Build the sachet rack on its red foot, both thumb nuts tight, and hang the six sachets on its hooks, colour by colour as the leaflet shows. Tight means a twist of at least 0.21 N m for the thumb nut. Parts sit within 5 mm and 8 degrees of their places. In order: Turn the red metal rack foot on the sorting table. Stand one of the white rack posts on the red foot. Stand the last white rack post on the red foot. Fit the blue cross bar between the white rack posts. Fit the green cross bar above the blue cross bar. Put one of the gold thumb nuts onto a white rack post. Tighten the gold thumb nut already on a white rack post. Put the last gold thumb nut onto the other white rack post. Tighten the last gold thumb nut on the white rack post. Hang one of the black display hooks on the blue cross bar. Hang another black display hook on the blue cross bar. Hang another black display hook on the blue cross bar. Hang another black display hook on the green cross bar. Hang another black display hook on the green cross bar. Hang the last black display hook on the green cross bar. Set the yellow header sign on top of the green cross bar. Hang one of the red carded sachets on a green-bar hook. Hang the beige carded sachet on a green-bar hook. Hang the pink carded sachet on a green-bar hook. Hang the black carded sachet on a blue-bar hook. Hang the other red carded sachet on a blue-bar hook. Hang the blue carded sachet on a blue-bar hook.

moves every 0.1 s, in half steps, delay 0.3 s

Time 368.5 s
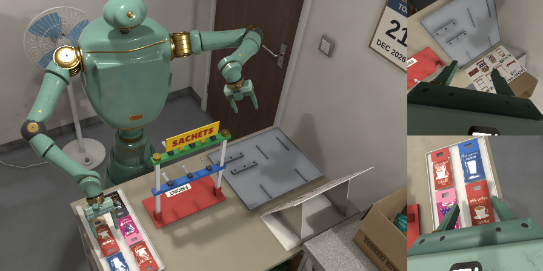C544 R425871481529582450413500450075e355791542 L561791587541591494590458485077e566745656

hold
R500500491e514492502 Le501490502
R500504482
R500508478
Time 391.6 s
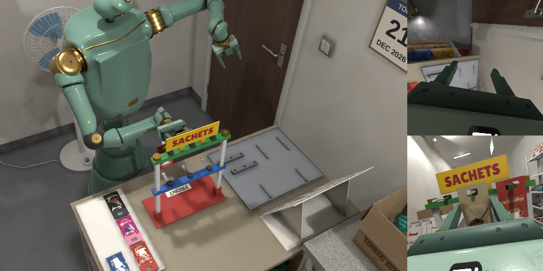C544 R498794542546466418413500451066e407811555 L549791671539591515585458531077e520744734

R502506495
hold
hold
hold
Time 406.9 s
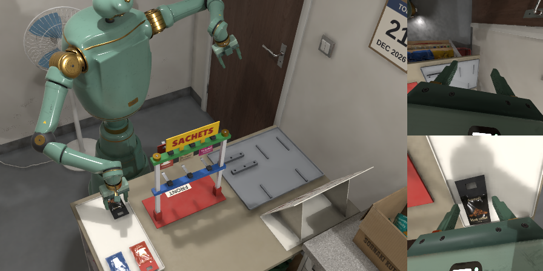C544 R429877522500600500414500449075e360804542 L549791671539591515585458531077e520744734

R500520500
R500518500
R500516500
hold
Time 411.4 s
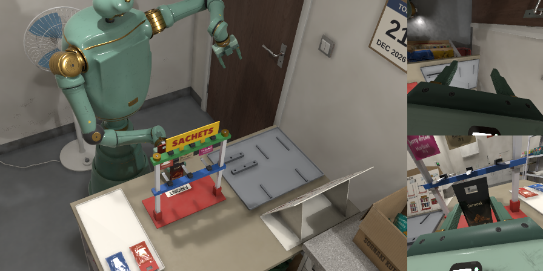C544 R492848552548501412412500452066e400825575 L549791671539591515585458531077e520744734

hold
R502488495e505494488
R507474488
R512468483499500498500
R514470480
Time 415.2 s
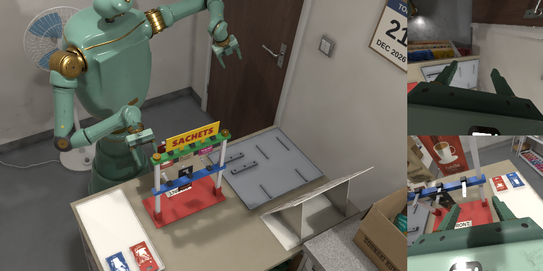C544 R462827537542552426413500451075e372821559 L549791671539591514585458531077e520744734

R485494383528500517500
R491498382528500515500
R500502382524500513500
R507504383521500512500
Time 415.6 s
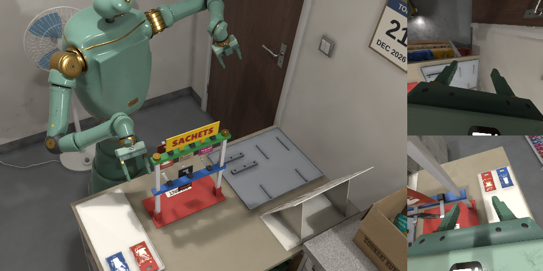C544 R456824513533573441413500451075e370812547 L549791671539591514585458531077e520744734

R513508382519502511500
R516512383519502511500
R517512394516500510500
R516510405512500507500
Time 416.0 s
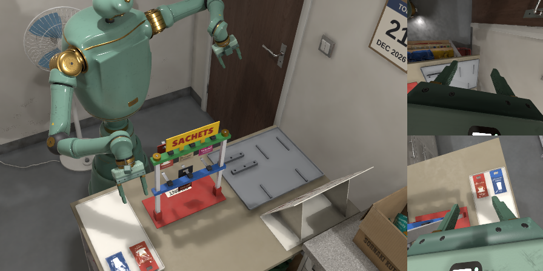C544 R456824488525586456413500451075e378802538 L549791671539591514585458531077e520744734

R512506429509500505500
R508504452504500505500
R504502476
hold
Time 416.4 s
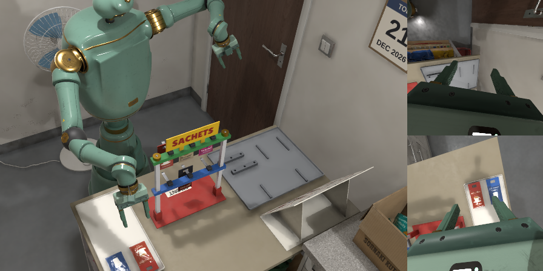C544 R459827466519593468413501451075e396788532 L549791671539591515585458531077e520744734

hold
hold
hold
R500506500 L500506500
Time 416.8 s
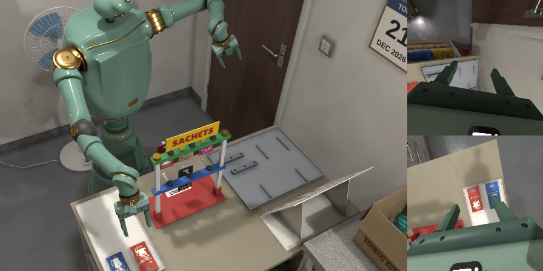C544 R460827460517594471413501451075e404779532 L549791671539591515585458531077e520744734

R500518500e505520502 L500518500e504526498
R500532500501500502500e504538500 L500530500e505548497
R500546500e500554496 L500544500e506560499
R499550498e497560495 L501552497e506562499
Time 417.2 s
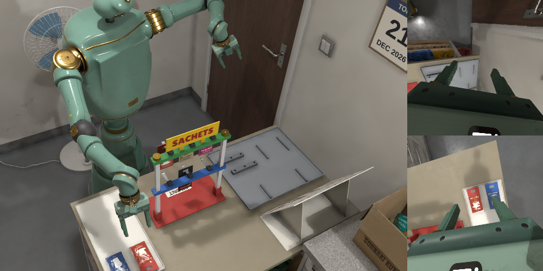C544 R460827460517594470413500451075e404780532 L549791671539591515585458531077e520744734

R497554499e496560497 L500554500e506560499
R498548501e496556497 L498548501e504554500
R500542500e496552495 L498542501e504548500
R500542500e495554494 L498542501501500502500e504550498
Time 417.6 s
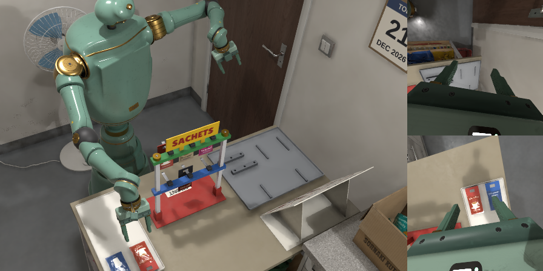C544 R461837460516594470413500451075e405790531 L550800671539591515585458531077e521755734

R500544500e495556494 L500544500e504552500
R500542500e495556494 L500542500e504552500
R498540501e495556494 L500542500e504550500
R498540501e495554494 L498542501e504550500
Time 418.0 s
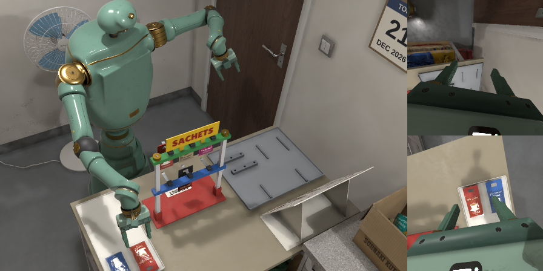C544 R460847460516594470413500451075e404802531 L549810671539591515586458531077e522766734

R500540500e495552494 L500542500e504550500
R501540502e494552492 L500540500e504550500
R499540503e494554492 L498540501e504550500
R498538501e494552492 L498540501e503550501
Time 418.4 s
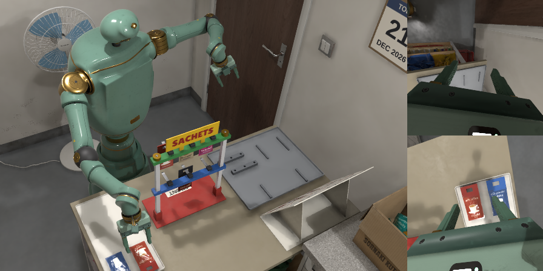C544 R460856459516594470413500451075e403813529 L549819671539591515586459531077e523777734

R498532501e493548490 L498534501e503548501
R500518500e492540488 L498522501499500498500e503540501
Re494520492 Le501524502
R498498501
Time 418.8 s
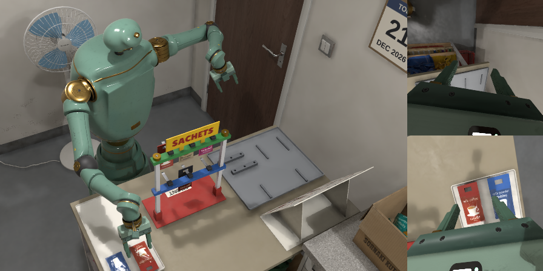C544 R460864460516594470413500451075e401825528 L549828671539591515586458530077e524788733

L498498501
R499502503
hold
R502502499
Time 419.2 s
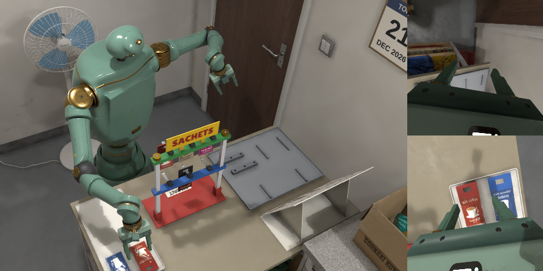C544 R460866459516594470413500451075e400829526 L549830671540591515585458531077e525793733

R507508501499498498500
R516516501
R526528498500496500500
R530532497500496500500
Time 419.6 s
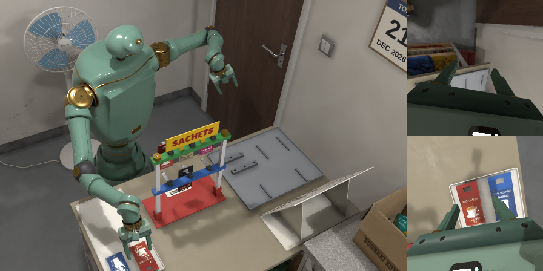C544 R461867460516594470413500451075e400829526 L549830671540591515585458531077e525793733

R520532499
R509526500
R503516501
hold
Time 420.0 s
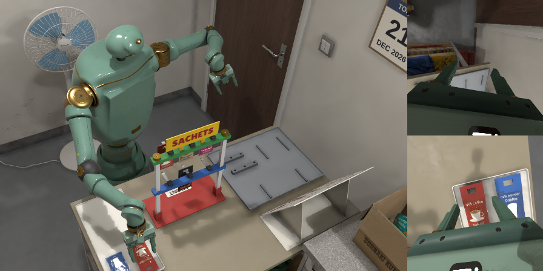C544 R465872459517594471414500449075e405829527 L549830671540591515585458531077e525793733

hold
R498500501
R498502501
R498508501
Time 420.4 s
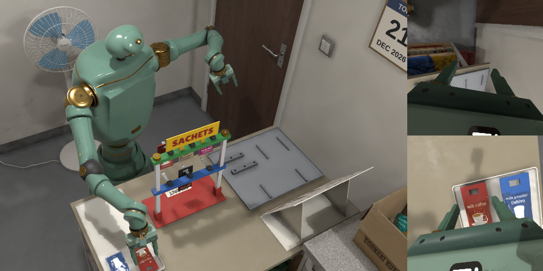C544 R467876459518594470414500449075e406829527 L549830671540591515585458531077e525793733

R498516501
R499522498
R501522497
R501520497
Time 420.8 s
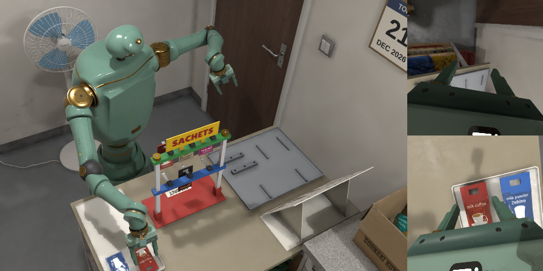C544 R466877459518594470414500449075e406830528 L549830671540591515585458531077e525793733

R501516497
R500508500
hold
hold
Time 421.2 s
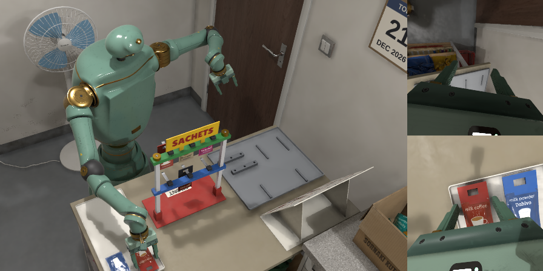C544 R467882459518594471414500449075e407830528 L549830671540591515585458531077e525793733

R500500500500500500497
hold
R500498500500500500497
hold
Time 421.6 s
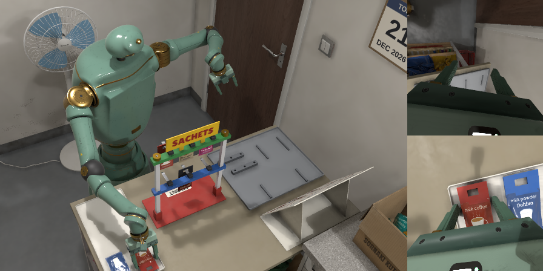C544 R467882459518594470414500449074e407830528 L549830671540591515585458531077e525793733

R498498501499500498497
hold
R498500501500500500497
hold
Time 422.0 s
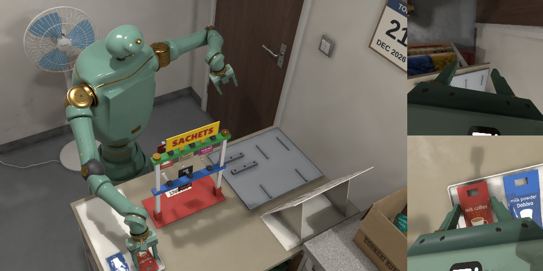C544 R467882459518594470414500449066e407830528 L549830671540591515585458531077e525793733

R500498500
R500488500
R500474500
R498460501
R498454501
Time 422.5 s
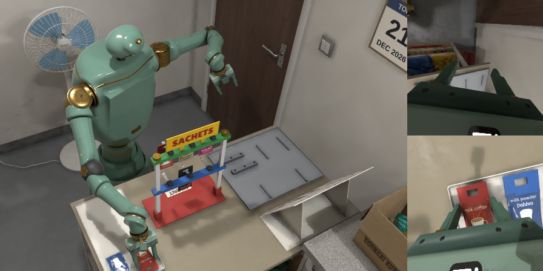C544 R467882459518594470414500449066e407830528 L549830671540591515585458531077e525793733

R498454501
R500460500
R500476500
R500490500
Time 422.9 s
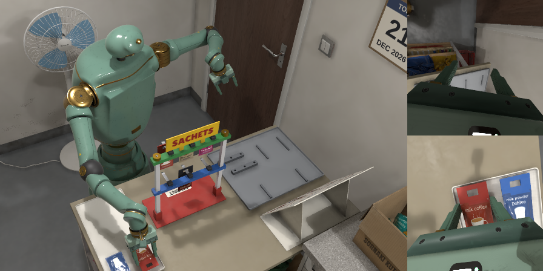C544 R467875459518594470414500449066e406829527 L549830671540591515585458531077e525793733

hold
hold
hold
hold
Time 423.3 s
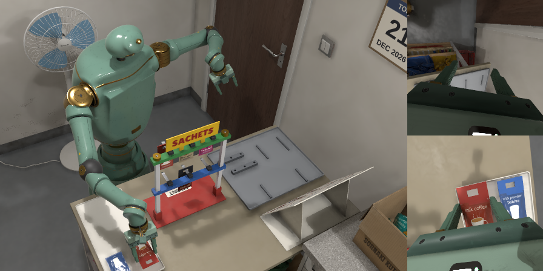C544 R467870459518594470414500449066e406827527 L549830671540591515585458531077e525793733

hold
R501498502
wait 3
R489500514497500499500
R477500529
R460500551494500496500
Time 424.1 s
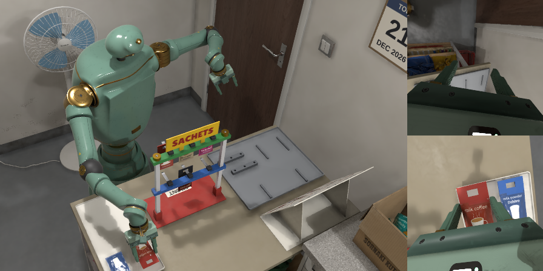C544 R467870459518594470414500449066e406827527 L549830671540591515585458531077e525793733

R448498570491500495500
R437502589490500494500
R430502597490500494500
R429502600488498495500e381526534
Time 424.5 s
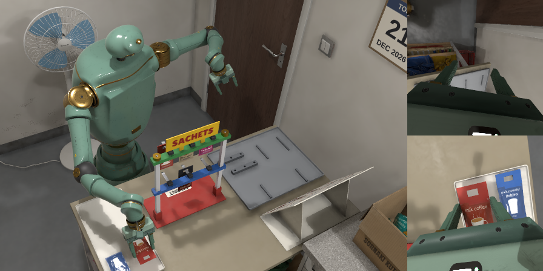C544 R463870464519593468414500449066e397834528 L549831671539591515585458531077e525793733

R429502601488498495500e384512537
R436500605490500494500e393502537
R444496608490500494500e407494537
R464488613490498494500e436500534
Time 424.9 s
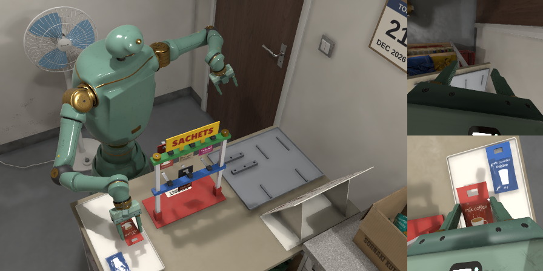C544 R449870483524588459414500449066e371843533 L549830671539591515585458531077e525793733

R489480614490500494500e475512526
R521472610491500495500e528536517
R548464597494502496500e579556515
R571460581494502496500e622566518
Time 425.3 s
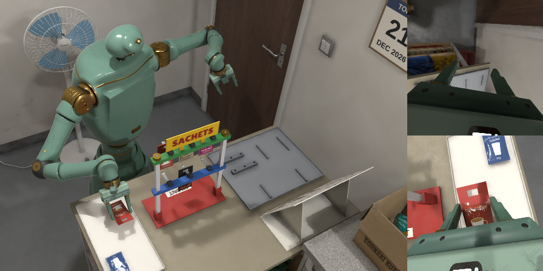C544 R437869505529583452414500449066e352843541 L549830671539591515585458531077e525793733

R586456571494502496500e649564527
R596456564491500495500e655556544
R600458562487500491500e645542554
R600464562480500487500
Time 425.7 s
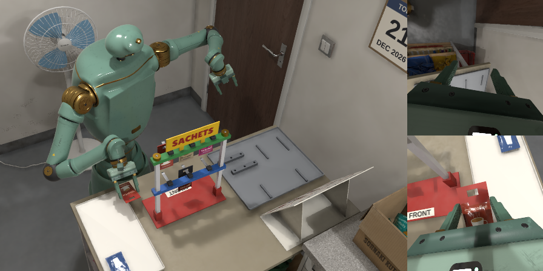C544 R446862526531579447414500450066e365853545 L549830671540591515585458531077e525793733

R600470562472500483500e593498521
R600476562462502476500e574482501
R597480562453500472500e566470485
R589488559447500468500e563462478
